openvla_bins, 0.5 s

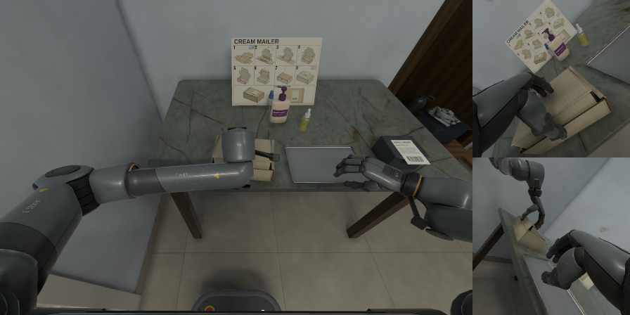R 333 63 587, -42 22 88, -65 -75 -12, 29, tips 16 24 123, 26 70 125, 6 70 125, -15 71 121. L 34 -7 641, 0 55 83, -13 83 -55, 79, tips 17 1 123, 28 -93 124, 6 -96 124, -17 -93 121. Base. Head 0 50. Camera 1331, 0 -64 -77

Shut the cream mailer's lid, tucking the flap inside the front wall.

224 125 120 140 137 191 80 128 128 128 128 128 128 128 128 128 128 128 128 128 136 132 103 125 130 195 128 128 128 128 127 129 128 131 129 128 128 128 128 128 128 128 128
